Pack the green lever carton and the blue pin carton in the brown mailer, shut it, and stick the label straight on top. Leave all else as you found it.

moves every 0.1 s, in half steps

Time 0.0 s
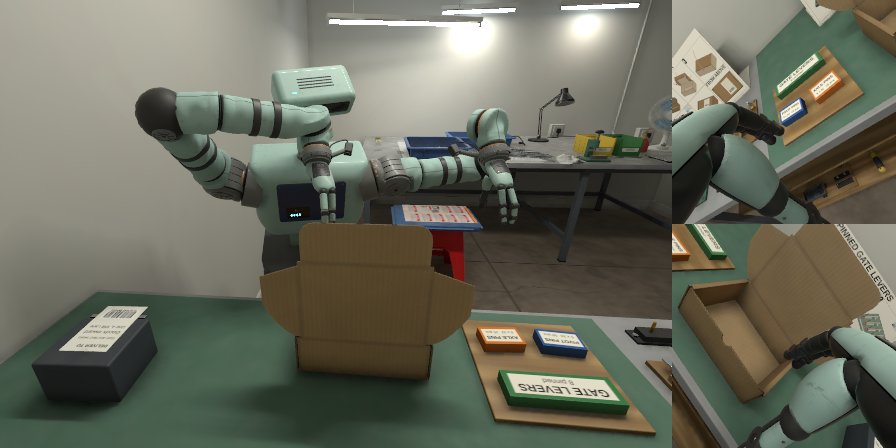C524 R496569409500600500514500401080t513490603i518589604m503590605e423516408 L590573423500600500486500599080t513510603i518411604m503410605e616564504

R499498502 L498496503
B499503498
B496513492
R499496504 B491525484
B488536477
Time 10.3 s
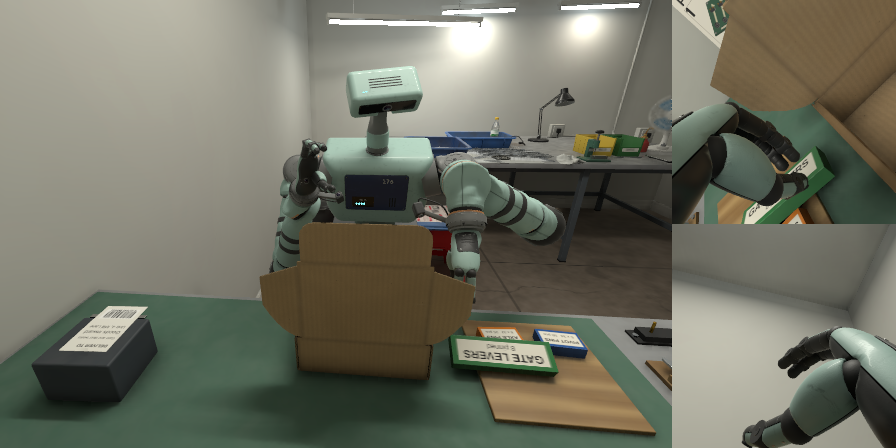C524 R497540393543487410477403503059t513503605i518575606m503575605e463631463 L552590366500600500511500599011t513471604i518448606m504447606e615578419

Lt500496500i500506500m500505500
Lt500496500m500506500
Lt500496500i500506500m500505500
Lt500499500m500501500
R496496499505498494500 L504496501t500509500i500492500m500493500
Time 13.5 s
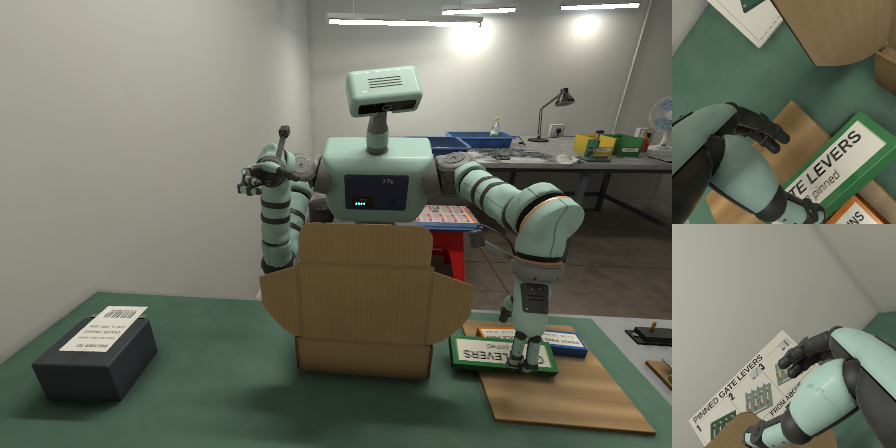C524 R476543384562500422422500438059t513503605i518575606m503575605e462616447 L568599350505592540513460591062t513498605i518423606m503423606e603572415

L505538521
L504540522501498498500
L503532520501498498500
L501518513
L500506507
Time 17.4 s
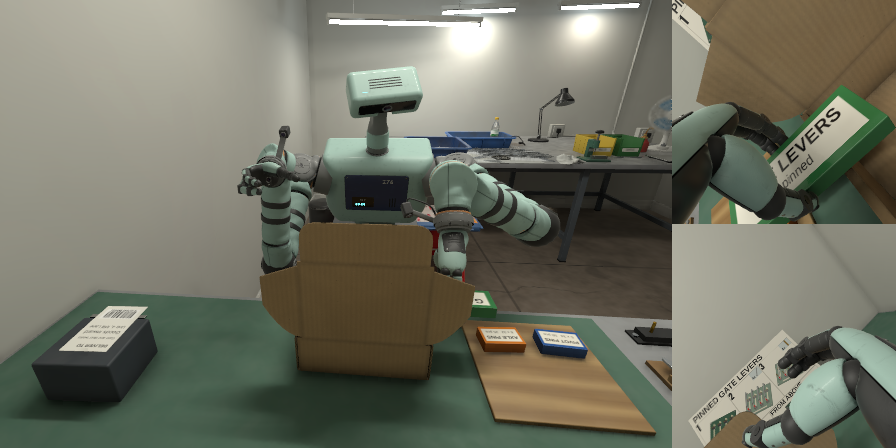C524 R476543384562500422422500438059t513503605i518575606m503575605e462616447 L544590367500600500511500599044t513489605i518432605m503431605e611578418

L394496510
L394498510
L399498511
L406498511
L431496510
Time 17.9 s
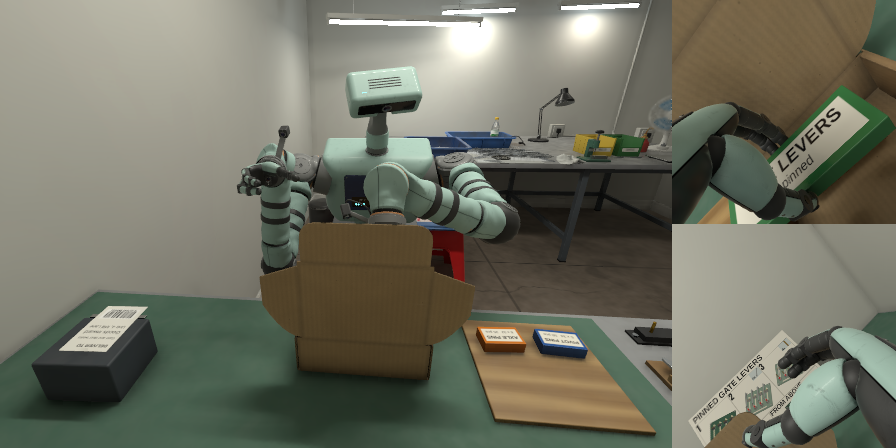C524 R476543384562500422422500438059t513503605i518575606m503575605e462616446 L517591369500600501511499599044t513489605i518432605m503431605e588574414

L458496507
L483494503
hold
L502494504
L502494504
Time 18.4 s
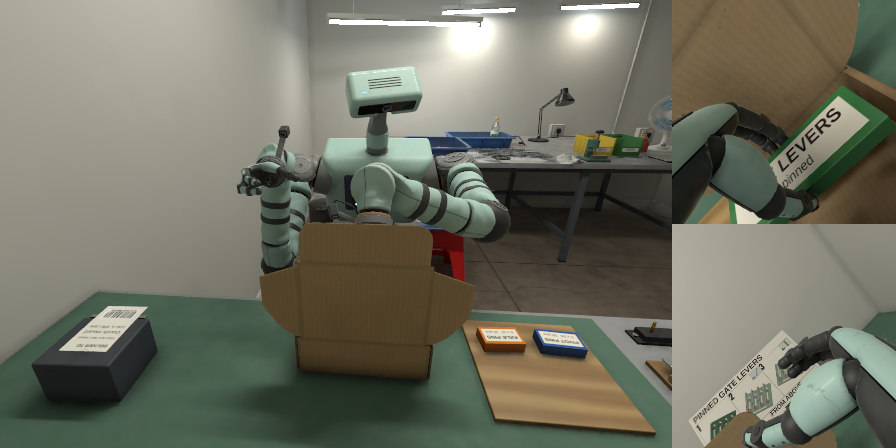C524 R476543384562500422422500438059t513503605i518575606m503575605e462616446 L513592369500600501511499599044t513489605i518432605m503431605e583574415

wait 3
L503494502
hold
L503492502
hold
hold
L502510504
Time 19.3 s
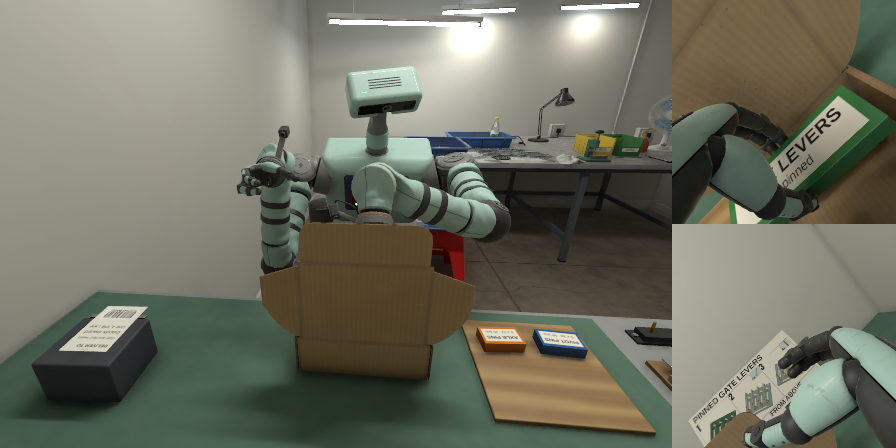C524 R476543384562500422422500438059t513503605i518575606m503575605e462616446 L513591369500600500511500599044t513489605i518432605m503431605e583574415

L500528503
L502550501
L502566501
L500564503
R502496504 L500552503
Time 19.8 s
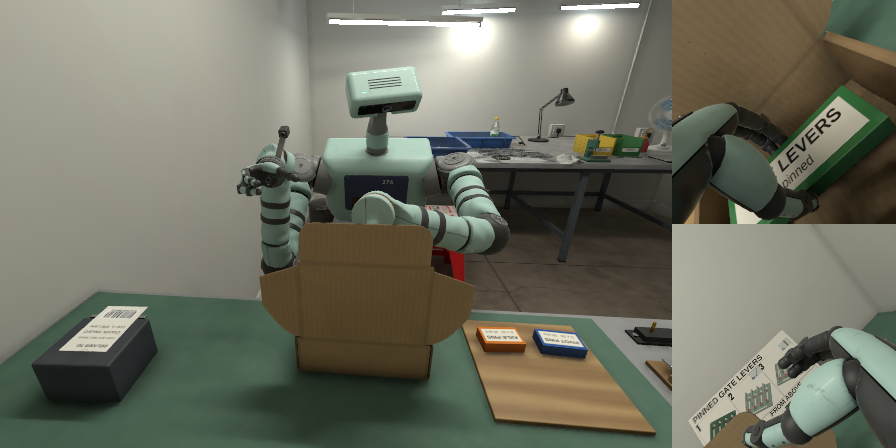C524 R476543384562500422422500438059t513503605i518575606m503575605e462616446 L513607369500600501511499599044t513489605i518432605m503431605e584583416

L500530503
L500514503t501484497i500510499m500506499
L500504503t500494500i500503500m500502500
Lt500501500i500499500m500499500
L502494504t500501500i500499500m500499500
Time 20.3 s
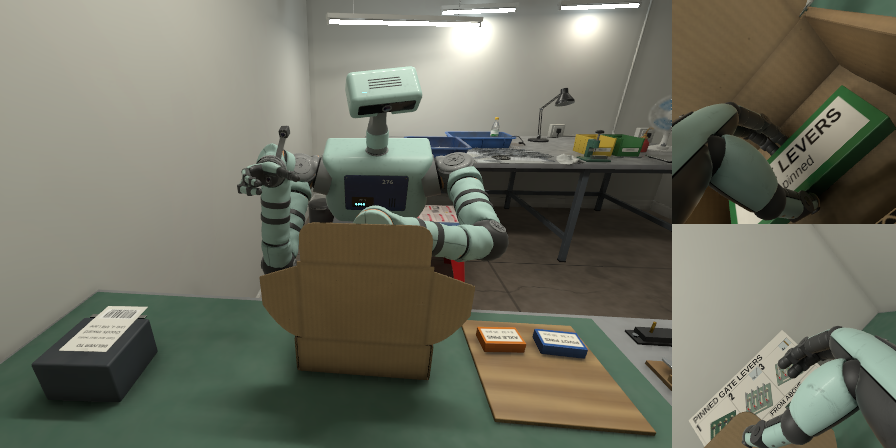C524 R476543384562500422422500438059t513503605i518575606m503575605e462616447 L513612369500600500511500599047t512490605i518431605m503430605e585586417

Lt500501500i500498500m500498500
Lt500502500i500498500m500498500
Lt500507500i500495500m500494500
Li500494500
Li500497500m500497500
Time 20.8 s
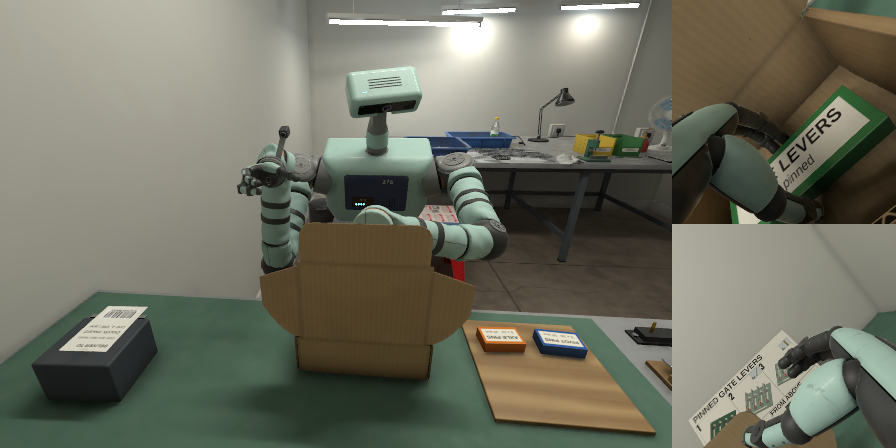C524 R476543384562500422422500438059t513503605i518575606m503575605e462616447 L513612369500600500511500599060t512497605i518424605m503424605e585586417

Lt500501500
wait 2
L500484503
L502468504
L509446504498500499500
L518426506
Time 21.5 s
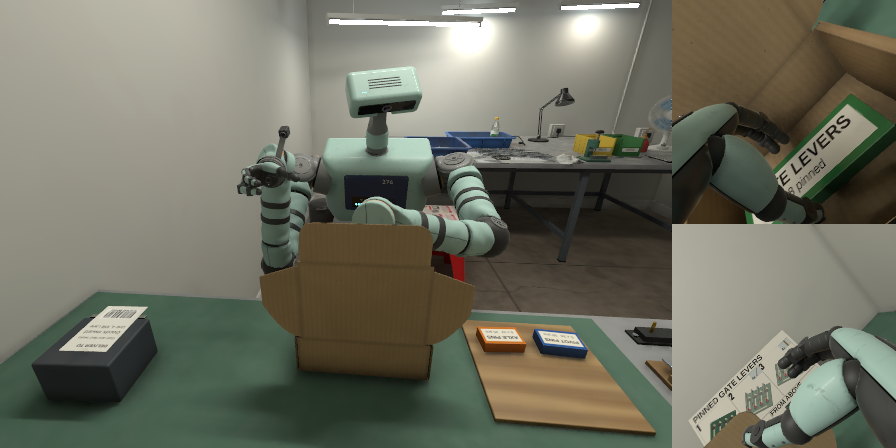C524 R476543384562500422422500438059t513503605i518575606m503575605e462616447 L514606369500600500511500599060t512497605i518424605m503424605e585583416

L537422507
L560428506
L584450503
L600470498
L611486493
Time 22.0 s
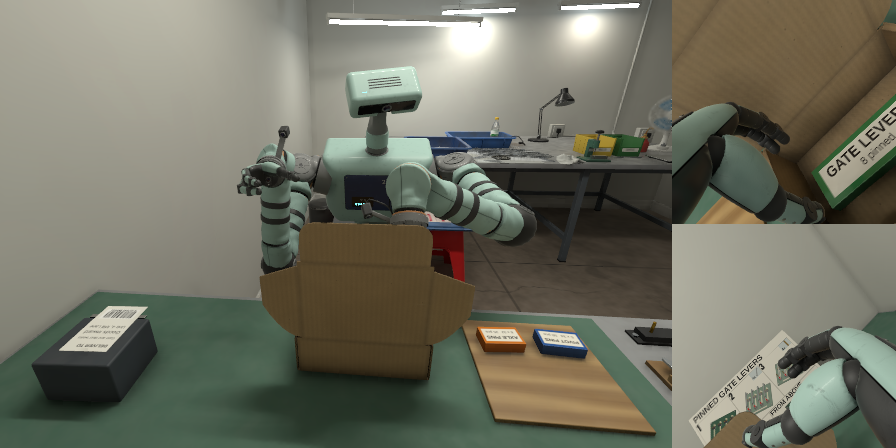C524 R476543384562500422422500438059t513503605i518575606m503575605e462616447 L532591369500600499511501599060t512497605i518424605m503424605e600577415

L616492492
L618494494e588516529
L618498494501502498500t500501500e582520534
L616502492t500496500i500503500m500502500
L616506492500504500500t500499500i500501500m500501500
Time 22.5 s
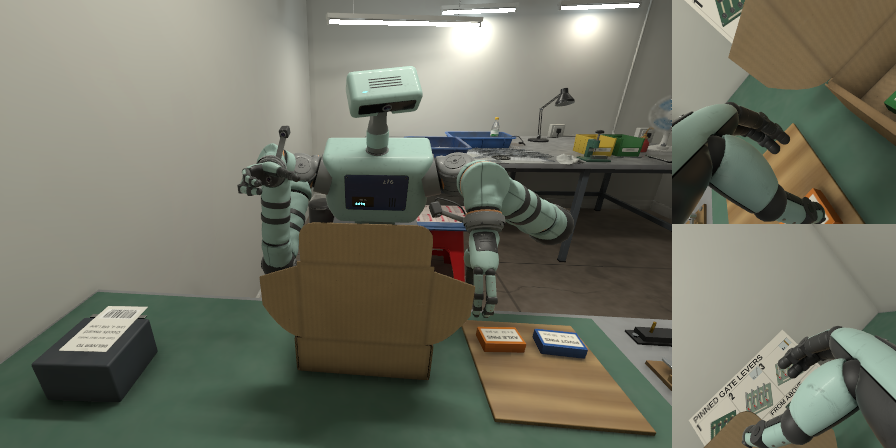C524 R476543384562500422422500438059t513503605i518575606m503575605e462616447 L563590366500600499513501599059t512497605i518425605m503424605e624580423

L615508494500504500500t501494500i500504500m500502500
L614508496501504498500t500501500i500499500m501500500
L610506495501504498500m501500500e552514545
L601506496500504500500m500499500e540516541
L576504498
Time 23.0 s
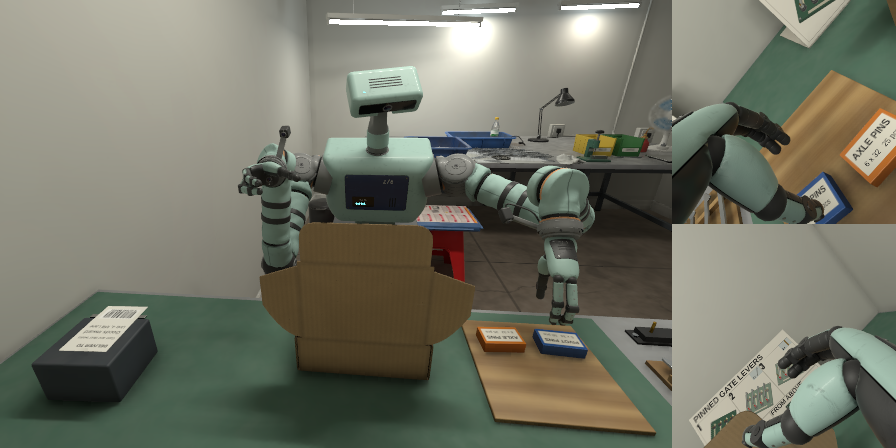C524 R476543384562500422422500438059t513503605i518575606m503575605e462616447 L594593364499600500517500599058t512496605i518425605m504425605e642583437

L546502498501502498500
L520500500
hold
L498496503
hold
